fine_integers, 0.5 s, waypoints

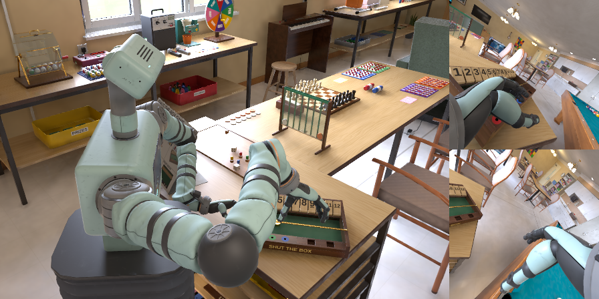R 432 -174 382, 0 0 -100, 100 0 0, 81, tips 13 -10 103, 20 89 104, 5 90 105. L 320 110 145, 60 -78 -21, -79 -61 0, 38, tips 13 -14 105, 20 -65 105, 5 -64 105. Base. Camera 196 -864 973, 6 86 -50, 100 -7 1
43223,-17368,38205,-22209,-22213,24,8060,1265,-1036,10330,1994,8888,10432,531,8961,10529,32019,10956,14532,18706,-9266,15167,3773,1303,-1437,10497,1968,-6493,10548,487,-6446,10488,0,0,0

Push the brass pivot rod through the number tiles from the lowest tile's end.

43308,-17472,38158,-22193,-22200,30,8060,1258,-1031,10331,2002,8893,10430,538,8962,10528,32081,10839,14503,18722,-9264,15149,3827,1306,-1445,10498,1951,-6466,10624,485,-6449,10484,3162,-3096,3070
